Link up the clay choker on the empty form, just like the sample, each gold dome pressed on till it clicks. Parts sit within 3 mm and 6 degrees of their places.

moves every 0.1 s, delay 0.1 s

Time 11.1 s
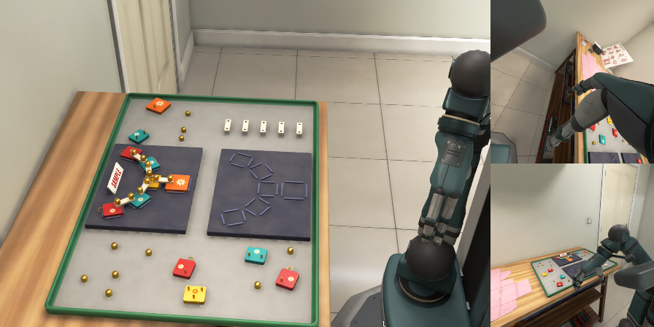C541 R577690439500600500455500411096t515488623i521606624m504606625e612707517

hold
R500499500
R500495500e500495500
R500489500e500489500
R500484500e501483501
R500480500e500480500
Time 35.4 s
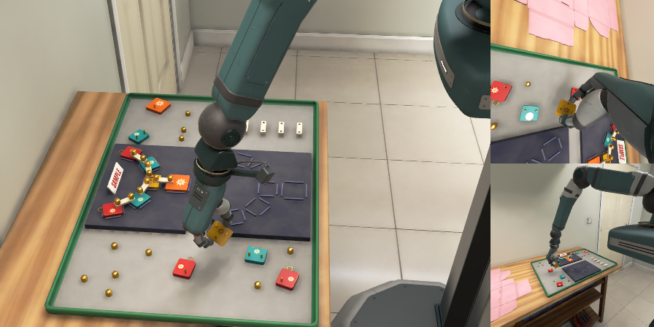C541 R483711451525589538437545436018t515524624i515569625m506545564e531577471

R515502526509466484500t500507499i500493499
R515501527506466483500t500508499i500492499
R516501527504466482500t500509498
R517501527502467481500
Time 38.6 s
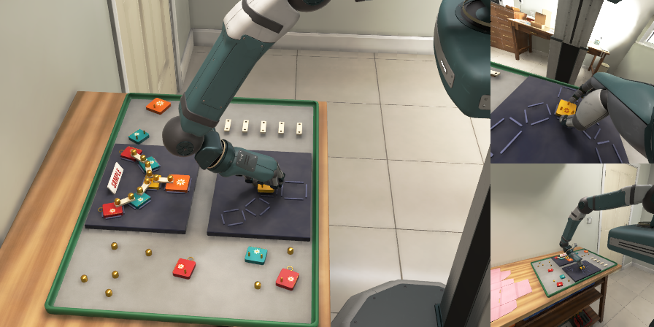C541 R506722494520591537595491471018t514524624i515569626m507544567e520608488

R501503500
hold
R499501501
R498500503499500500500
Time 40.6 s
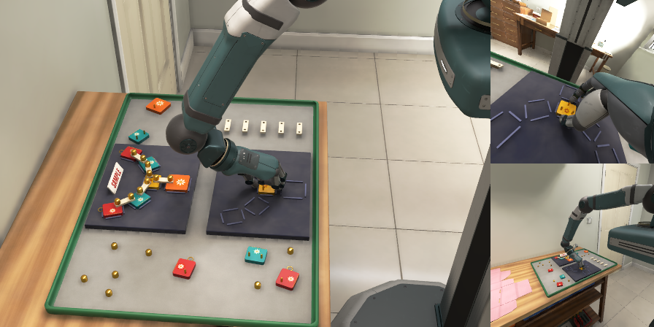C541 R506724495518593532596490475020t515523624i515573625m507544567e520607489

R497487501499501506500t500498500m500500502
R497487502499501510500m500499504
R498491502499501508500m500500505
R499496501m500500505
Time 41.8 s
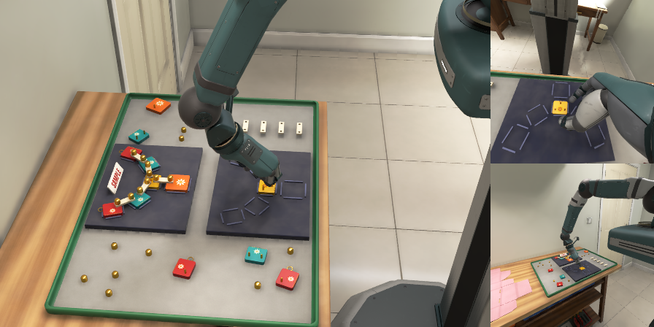C541 R501713490500586550581530449023t515521624i515573625m507544574e523586485

R485499480510533521500
R484500481507534520500
R484500481505535519500
R483500481502536519500
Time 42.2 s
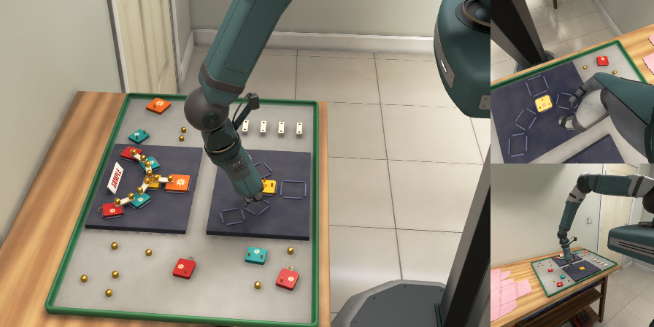C541 R495712481502578563539557428023t515521624i515573625m507544574e526581481

R483499482500536518500
R484499483498536517500
R484499483495537517500
R485499483493537516500
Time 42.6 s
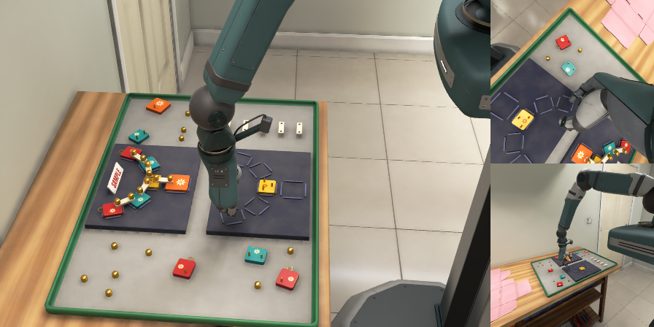C541 R489711473515579559484561422023t515521624i515573625m507544574e527577479

R486499483491536515500
R487498483489536514500
R487499484487535514500
R487500484485535513500
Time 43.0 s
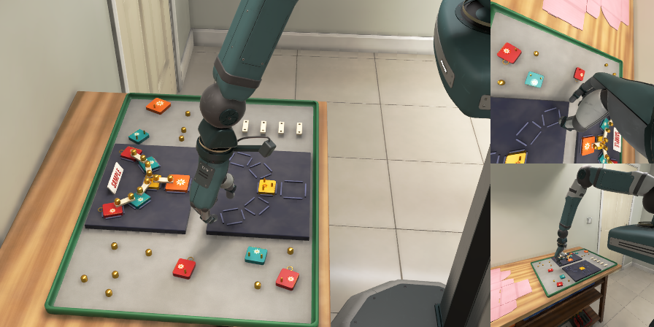C541 R482711465523591535430541441023t515521624i515573625m507544574e529574479

R488501485483534512500
R488502485480534512500
R489505485478533511500
R490508486477531510500
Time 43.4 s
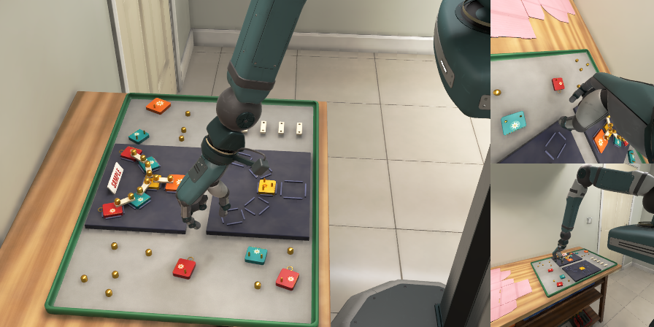C541 R478712458517598506406518470023t515521624i515573625m507544574e529574478

R491512488475530510500
R493515490473529510500
R496520494472527509500
R498522498474524507500
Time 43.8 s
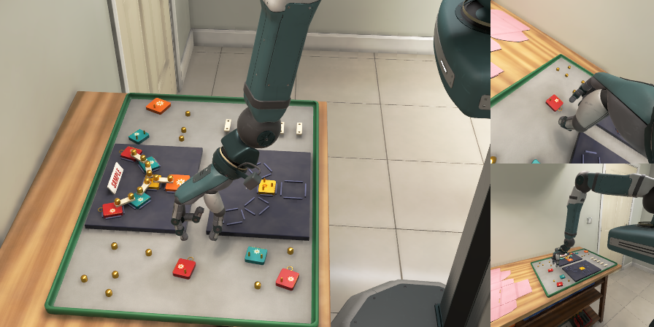C541 R473716452498595468400501510023t515520624i515573625m507544574e527582477

R499516500483515505500
hold
R500500501499501501500
hold
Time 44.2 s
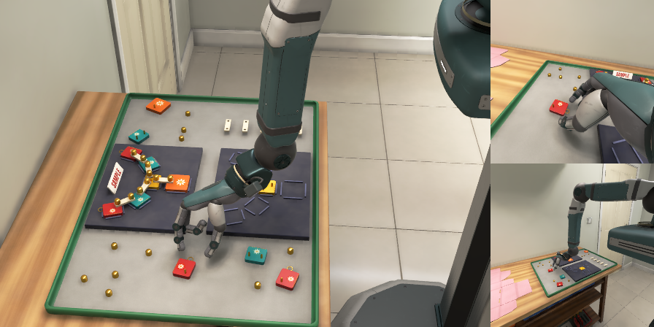C541 R472722450482583448405500531023t515520624i515573625m507544574e524593476

hold
R500500500
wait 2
R494501494500499499500
R487503488
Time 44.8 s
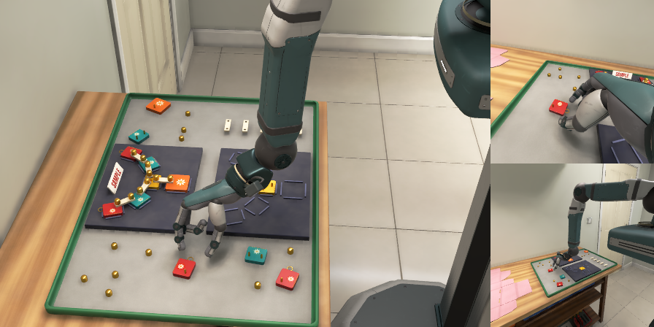C541 R472722450482583448405500531023t515520624i515573625m507544574e524593476

R485508486500498500500
R488512489
R494513494500499500500
R498512498
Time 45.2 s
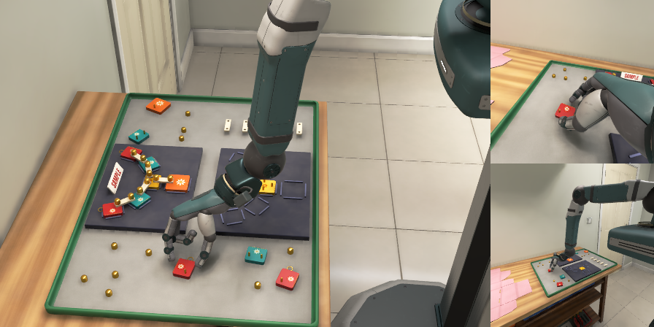C541 R467725445484584448404500530023t515520624i515573625m507544574e524597474

hold
R500502501
hold
Rt500500501
Rt500504501i500495500
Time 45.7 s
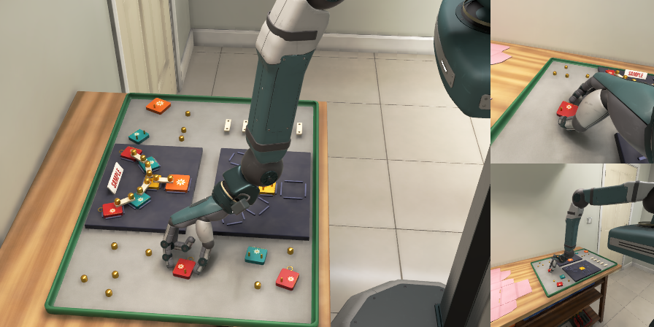C541 R466727445484584447404500529023t515520624i515573625m507544574e524600474

hold
Rt500505500i500495500
Rt500506500i500495500
Rt500504499i500498499
Rt499505499i500496499m500500498
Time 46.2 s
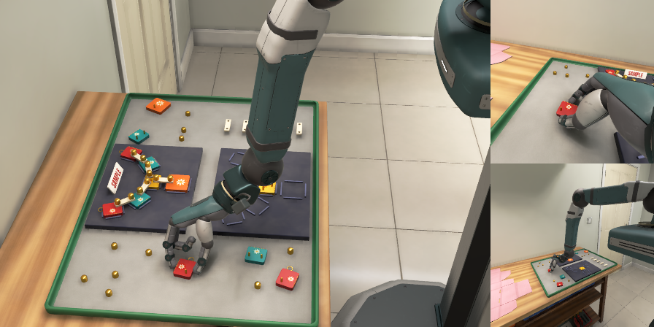C541 R467727445484584447404500529019t516522625i515569626m507544574e524600474

R499502500502499500500m500500497
R498502499508493498500t499507499i500495500m500500497
R497501499515487497500m500500497
R497501498519482497500
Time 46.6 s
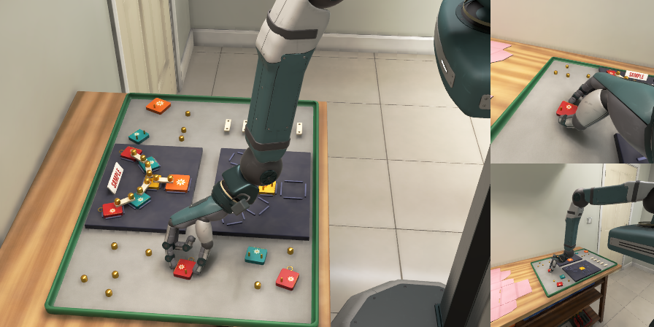C541 R467727445487586450403500526018t516523625i515568625m507544571e524599474

R498501497520479497500
R499501497521477499500
R499501496521475500500
R500501496520473502500
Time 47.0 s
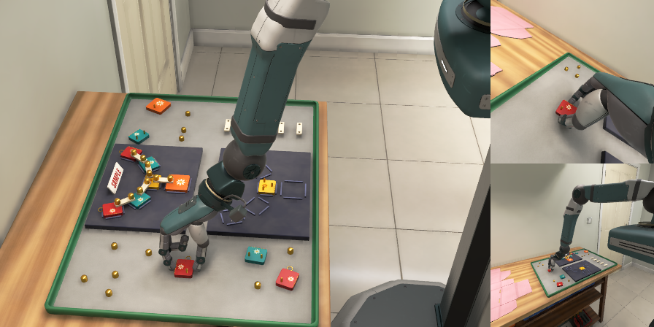C541 R466727445500597474400500499018t517523625i515567626m507544569e525595473

R501502496520472504500
R502502496519471506500
R503502495519471508500
R504503495518472510500
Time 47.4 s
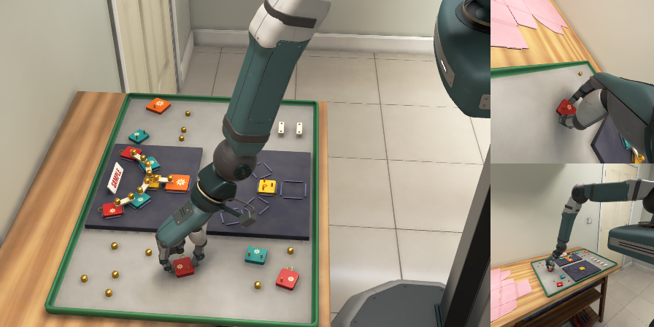C541 R466727445499600502408500462018t515523625i514568626m507544569e526594471

R504503496517473511500
R504503497516474512500
R504504498515476514500
R505504499513478516500
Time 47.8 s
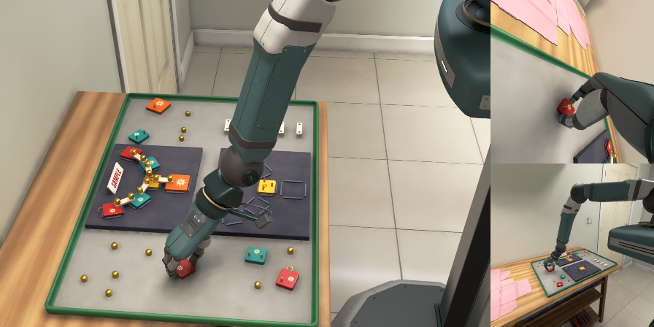C541 R466727444479596521429500430018t516524625i514569626m507544569e527595469

R505504499512480516500
R505505500511482517500
R504504500509485517500
R503503500506491511500
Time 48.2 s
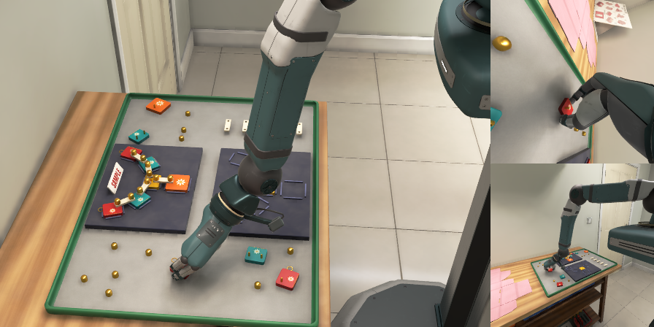C541 R467727444452583527451500413017t515524625i514569626m507544569e527597467

hold
hold
Rt500503500i501495499m500500499
Rt500501500i500498500
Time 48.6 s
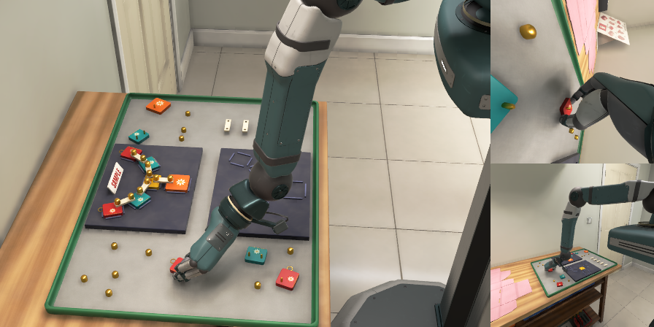C541 R467728444442577527458500409017t514524625i514569626m507544569e527599466

Rt500499500i500501500m500500501
Rt500497500i500504500m500500501
Rt500495500i500506500
Rt501495500i501507500m500500502
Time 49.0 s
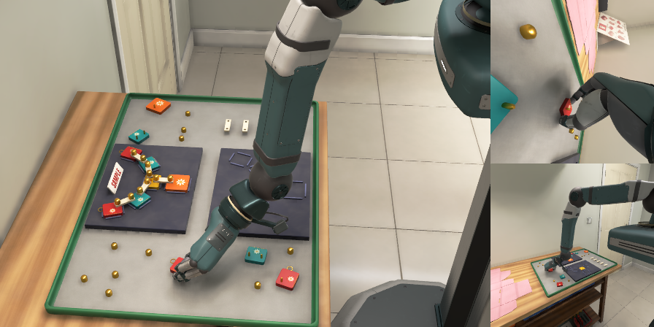C541 R467728444442577527458500409020t514522625i514569626m507544570e527599466

Ri501506499
Rt501498499i501505499m500500502
R500500500500500499500m499500503
R499495500497504495500t502500499
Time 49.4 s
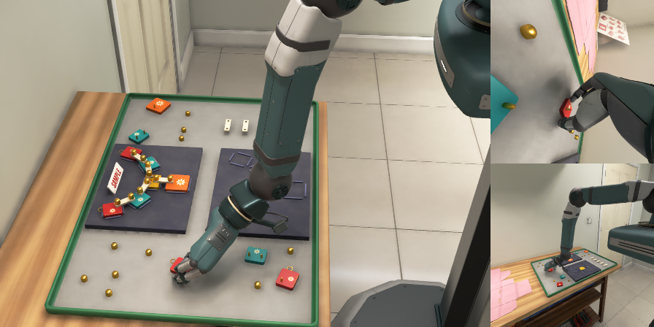C541 R467728444442577527458500409026t514518625i515574625m507544571e527600466

R498489500494509489500t502507499i501497500
R497487501490515483500t502522496i502481497m500500498
R496489501488520480500t503537489i504465489m500500497
R496492502485524481500t500505500i500495500m500500501
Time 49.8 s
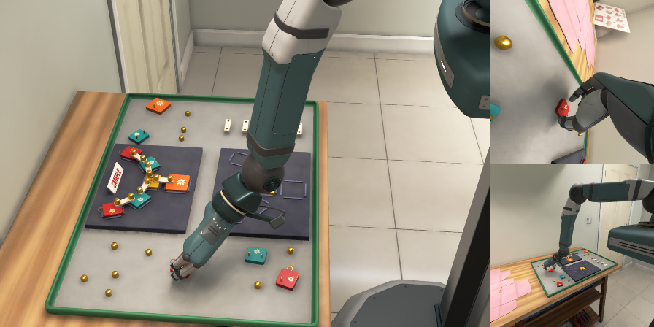C541 R467725444456586527448500415017t516525623i516571624m506544573e527594467

R497494504484526483500t498484504i498515504
R498495505484527485500
R499496505484528487500
R500497506483528490500
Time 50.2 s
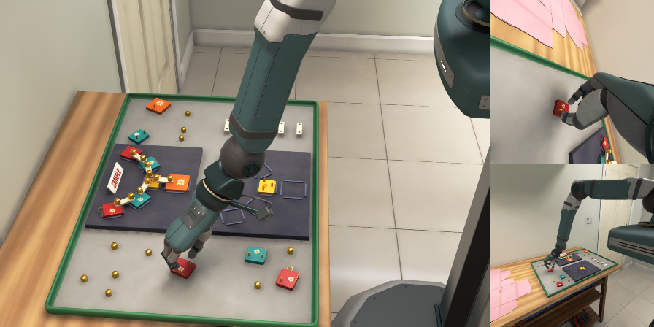C541 R467723445487598517421500439016t515526624i515570625m506544574e527590470

R501498507482529492500
R502499507481528494500
R502499507481528496500
R503500508480528497500
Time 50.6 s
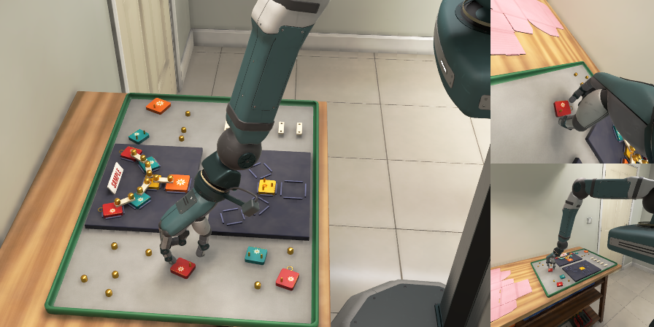C541 R468722446502600493403500474023t515521625i515573626m506544574e526589473

R504500509478527499500
R505501509477526502500
R506501508478523503500
R504502505485515502500
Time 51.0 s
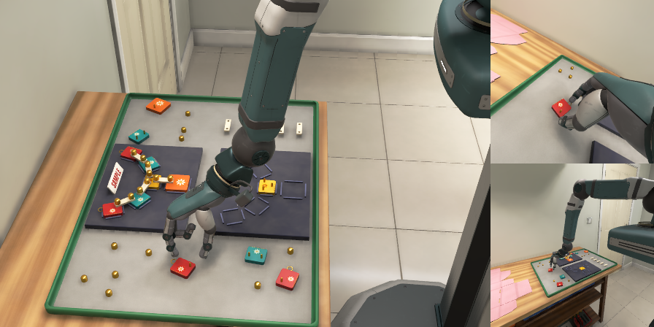C541 R469722448495593464401500513023t515521625i515573626m506544574e525590475

hold
R499500501
hold
hold
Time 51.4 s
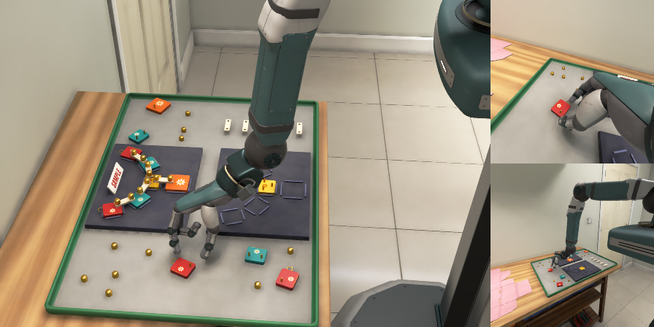C541 R470722449488587453403501526023t515521625i515573626m506544574e525592476

hold
hold
R495502495494504502500t500497500i500503500
R490504490488508504500
R489510489486509506500
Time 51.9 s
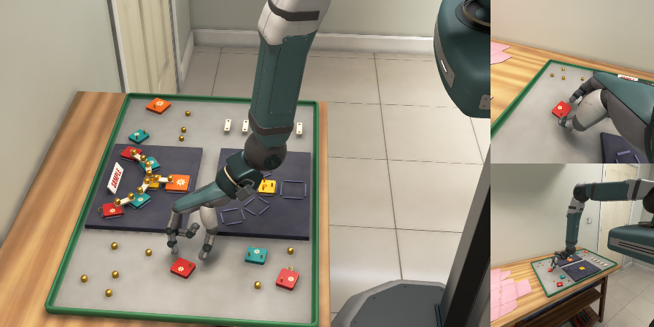C541 R468722448485585449404500529024t515520625i515574626m506544574e524593476

R491513491487508506500
R496515496490506504500
R499512499494503502500
R500507501
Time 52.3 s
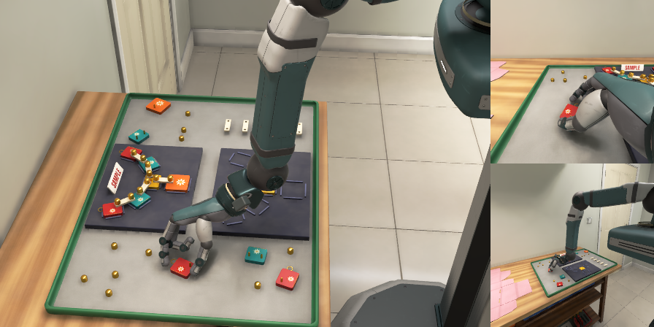C541 R465727444474574438408500539027t514518625i515576626m506544574e524603474

R500503500
R500502500500500500500
hold
Rt499506500i500494500
hold
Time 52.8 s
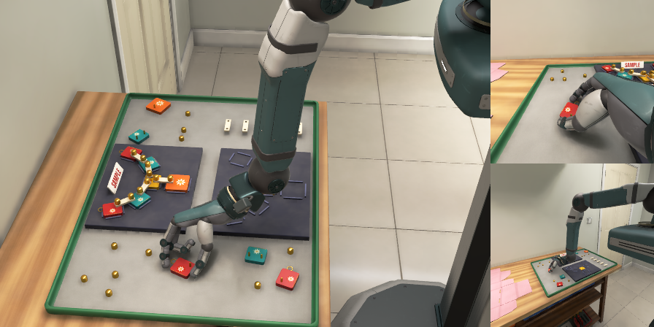C541 R465728444473573437408500539027t516518624i515576626m506544574e524605474

Ri500493500
Rt499506500i500493500
Rt499502499i500497499
Rt499505499i500494499m500500498
R500502500502499499500m500500497
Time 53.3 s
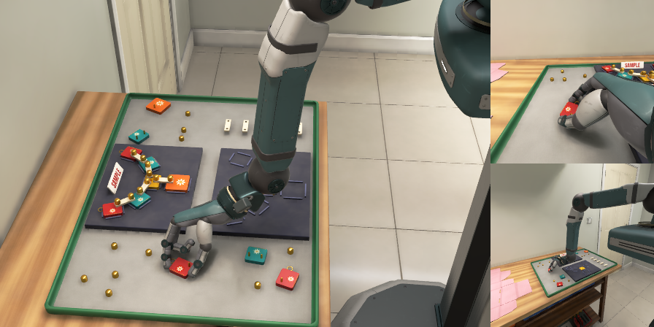C541 R465728444473573437408500539022t516521625i515572626m506544574e524605474

R499501499508495497500t499506499i500494499
R499500499514490495500m500500497
R499500498519486494500
R499500497520484494500
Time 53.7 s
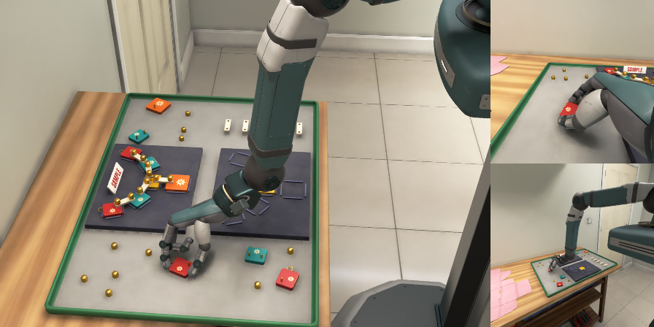C541 R465727444479580443406499533021t517522625i515571626m506544571e524603474

R499500496520482495500m500500498
R499500496520480496500
R499501496521478498500
R500501496521476500500
